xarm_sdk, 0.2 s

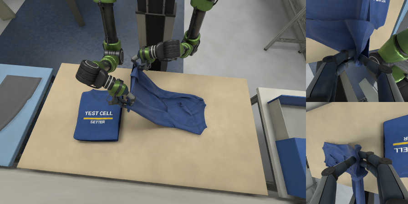R 520 -63 291, 19 31 -93, 7 -95 -30, 2, tips 0 -9 143, 12 10 145, -12 11 145. L 286 -57 290, -5 -50 -87, 2 -87 50, 1, tips 0 9 143, 12 -9 145, -12 -9 145. Base. Camera 770 87 942, -39 -4 -92, -13 99 1
right.set_servo_cartesian([519.7, -63.5, 290.9, -161.9, -11.8, 0.1])
right.set_gripper_position(16)
right.move_thumb(0.0, -9.0, 142.8)
right.move_index(11.5, 10.3, 145.2)
right.move_middle(-11.5, 10.5, 144.9)
left.set_servo_cartesian([286.2, -56.7, 290.5, 150.0, 3.0, -0.2])
left.set_gripper_position(6)
left.move_thumb(0.0, 8.7, 143.0)
left.move_index(11.5, -9.0, 144.9)
left.move_middle(-11.5, -9.5, 145.1)
base.move(0.0, 0.0, 0.0)

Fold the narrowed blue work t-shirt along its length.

right.set_servo_cartesian([520.5, -64.3, 290.2, -161.9, -11.8, 0.0])
right.set_gripper_position(0)
right.move_thumb(0.0, 3.8, 136.7)
right.move_index(11.5, -0.4, 140.8)
right.move_middle(-11.5, -0.9, 140.2)
left.set_servo_cartesian([285.8, -57.8, 289.9, 150.0, 3.0, -0.2])
left.set_gripper_position(0)
left.move_thumb(0.0, -4.5, 136.7)
left.move_index(11.5, 0.8, 140.9)
left.move_middle(-11.5, 0.7, 140.7)
base.move(0.0, 2.5, 0.0)
